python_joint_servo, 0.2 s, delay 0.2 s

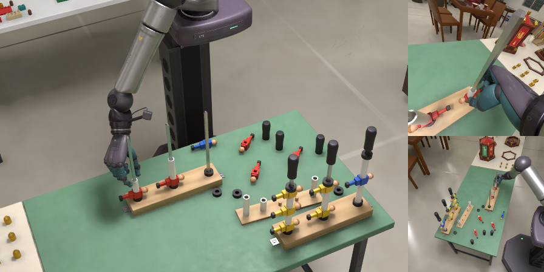R joints 36 65 -23 86 -66 -32 93, 506 -422 118, 26 22 -94, 64 -77 0, 19, tips 15 23 125, 15 70 125, 7 43 74, -10 41 66, -21 39 59. Torso joints 804. Base. Camera 1781 -709 1464, -68 28 -68, 41 91 -4
arm.servo_j([0.628, 1.129, -0.397, 1.503, -1.152, -0.554, 1.617])
arm.gripper.move(0.019)
arm.move_thumb(0.015, 0.023, 0.125)
arm.move_index(0.015, 0.070, 0.125)
arm.move_middle(0.007, 0.043, 0.074)
arm.move_ring(-0.010, 0.041, 0.066)
arm.move_little(-0.021, 0.039, 0.059)
torso.move(0.804)
base.move(0.000, 0.000, 0.000)

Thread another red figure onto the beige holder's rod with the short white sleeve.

arm.servo_j([0.605, 0.962, -0.439, 1.729, -1.040, -0.529, 1.553])
arm.gripper.move(0.022)
arm.move_thumb(0.015, 0.021, 0.125)
arm.move_index(0.015, 0.072, 0.125)
